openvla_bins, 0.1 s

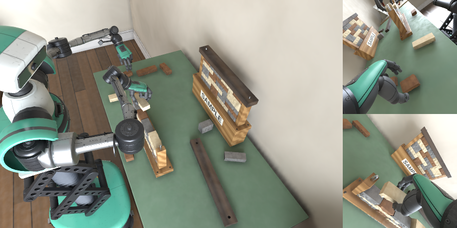R -146 -68 1138, 10 75 66, 88 -38 30, 38, tips 14 19 124, 25 71 126, 7 73 125, -10 42 57, -22 41 51. L -299 -311 1488, 0 63 78, -63 -60 49, 64, tips 15 -7 124, 23 -86 125, 6 -86 125, -10 -40 66, -21 -39 60. Base. Camera 1837, 0 -63 -78

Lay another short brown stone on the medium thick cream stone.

125 131 133 128 132 132 60 128 128 128 128 128 128 128 128 128 128 128 128 128 128 128 128 128 128 128 128 128 171 128 128 128 128 128 128 128 128 128 128 128 128 128 128 128 128 128 128
